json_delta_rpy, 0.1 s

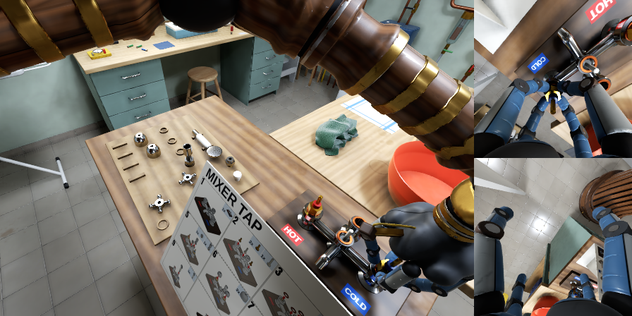R 557 -416 323, 0 0 -100, 0 100 0, 195, tips 0 -110 179, 109 0 179, 0 109 179, -109 0 179. L 798 50 108, 0 0 -100, -31 95 0, 31, tips 0 25 179, 23 0 179, -1 -25 179, -24 1 179. Base. Camera 439 43 569, 32 62 -71, 91 -41 4

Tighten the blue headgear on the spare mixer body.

{"left": {"position": {"x": -0.3, "y": -0.3, "z": -0.3}, "rotation": {"roll": -0.1, "pitch": -0.3, "yaw": -10.4}, "grip": 0.08, "thumb": {"thumb_x": 0.0, "thumb_y": 0.9, "thumb_z": 0.2}, "index": {"index_x": 1.0, "index_y": 0.0, "index_z": 0.2}, "ring": {"ring_x": -0.9, "ring_y": -0.3, "ring_z": -0.2}}}
